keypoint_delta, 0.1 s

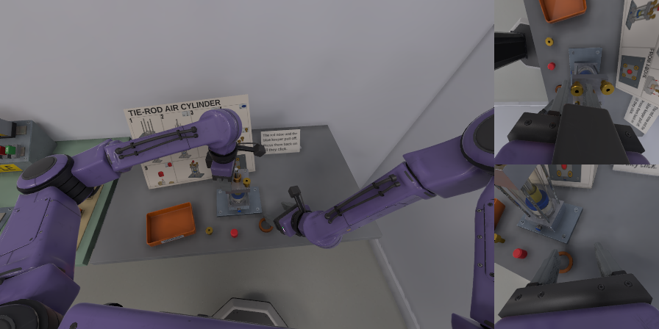R 97 629 300, -39 73 56, 82 0 57, 65. L -57 506 337, 0 100 0, 12 0 99, 30. Base. Head 6 51. Camera 684, 0 78 62, 100 0 0

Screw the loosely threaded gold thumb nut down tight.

R500500500 L500500500488500507512500494 B500500500
